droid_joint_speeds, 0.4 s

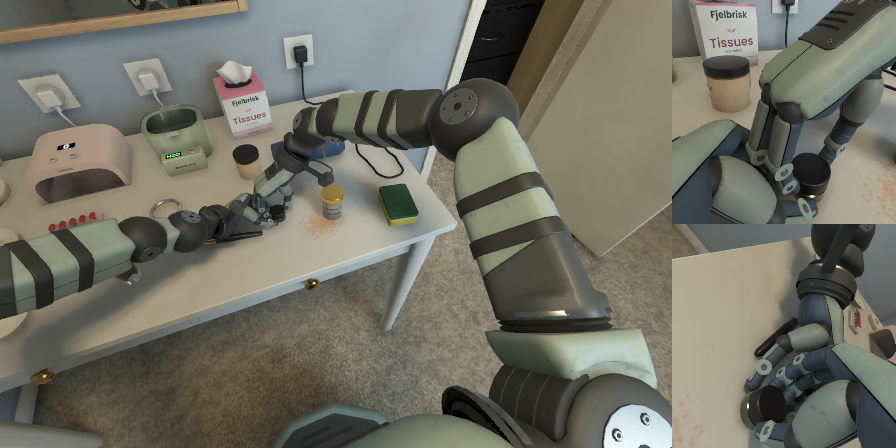R joints 112 16 40 70 9 -46 -93, 575 -63 26, 0 0 -100, 3 100 0, 23, tips 10 21 104, 20 57 105, 5 56 105, -9 36 47. L joints 99 23 55 90 5 8 -9, 575 -50 11, -11 -75 -65, -99 8 7, 16, tips 12 -18 104, 13 -56 105, 5 -37 53, -9 -35 48. Torso joints 575. Camera 125 -27 541, 57 -22 -80, -36 -93 0

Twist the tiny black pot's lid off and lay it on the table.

[0.10, 0.13, 0.09, 0.38, 0.18, 0.63, 0.47, 0.90, 0.000, 0.000, 0.000, 0.000, 0.000, 0.000, 0.000, 0.000, 0.000, 0.000, 0.000, 0.000, 0.00, 0.00, 0.00, 0.00, 0.00, 0.00, 0.00, 0.68, -0.001, 0.002, 0.000, -0.002, -0.019, 0.000, 0.000, 0.000, 0.015, 0.000, 0.003, 0.013, 0.000]
